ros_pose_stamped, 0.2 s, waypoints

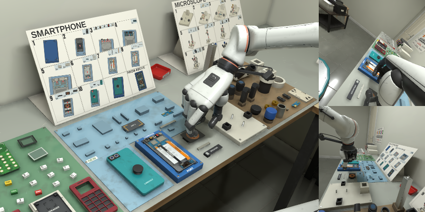R 428 259 68, 0 -1 -100, -34 94 -1, 33, tips 22 29 161, 22 104 162, 9 62 105, -14 57 92, -30 56 82. Base. Camera -299 764 740, 74 -36 -57, -36 -93 11
pose: {position: {x: 0.4281, y: 0.2588, z: 0.0677}, orientation: {x: 0.173, y: -0.985, z: 0.003, w: 0.001}}
gripper: {position: 0.0328}
thumb: {thumb_x: 0.0217, thumb_y: 0.0289, thumb_z: 0.1606}
index: {index_x: 0.0224, index_y: 0.1043, index_z: 0.1621}
middle: {middle_x: 0.0090, middle_y: 0.0617, middle_z: 0.1047}
ring: {ring_x: -0.0137, ring_y: 0.0571, ring_z: 0.0921}
little: {little_x: -0.0305, little_y: 0.0564, little_z: 0.0821}
base: {forward: 0.0000, left: 0.0000, turn_left: 0.000}

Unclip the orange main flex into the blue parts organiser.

pose: {position: {x: 0.4275, y: 0.2610, z: 0.0742}, orientation: {x: 0.179, y: -0.984, z: 0.002, w: 0.004}}
gripper: {position: 0.0326}
index: {index_x: 0.0224, index_y: 0.1040, index_z: 0.1616}
middle: {middle_x: 0.0090, middle_y: 0.0615, middle_z: 0.1051}
ring: {ring_x: -0.0137, ring_y: 0.0567, ring_z: 0.0935}
little: {little_x: -0.0296, little_y: 0.0553, little_z: 0.0845}
base: {forward: 0.0004, left: -0.0005, turn_left: 0.000}
